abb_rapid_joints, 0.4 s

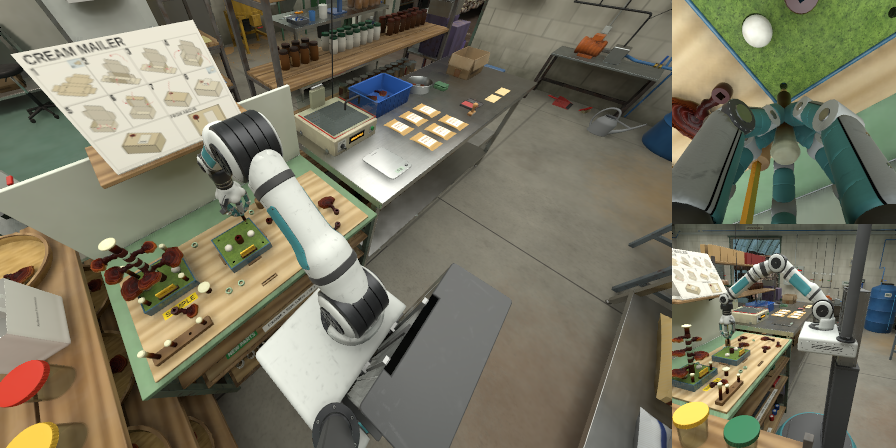R joints 4 44 85 0 51 2, 670 -36 140, -1 0 -100, 99 -10 -1, 9, tips 0 -12 147, 12 -3 147, 8 11 147, -8 11 147, -12 -4 146. Torso joints 720. Base. Camera -8 132 856, 39 -43 -81, -74 -67 0
MoveAbsJ [3.5,43.6,85.3,0.2,51.3,2.1], vmax, fine, tool0;
g_MoveTo 9.3;
Set_thumb [0.0,-11.5,146.9];
Set_index [11.6,-3.5,146.7];
Set_middle [7.9,10.6,146.8];
Set_ring [-7.9,10.6,147.0];
Set_little [-11.7,-3.6,146.1];
Set_torso [719.8];
Set_base [0.0,0.0,0.0];

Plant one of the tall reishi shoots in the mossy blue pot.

MoveAbsJ [3.6,43.8,85.9,0.5,50.1,1.8], vmax, fine, tool0;
g_MoveTo 0.0;
Set_thumb [0.0,4.8,136.9];
Set_index [-10.3,3.4,131.7];
Set_middle [-7.0,-8.5,130.8];
Set_ring [8.1,-7.4,132.0];
Set_little [9.3,1.4,132.1];
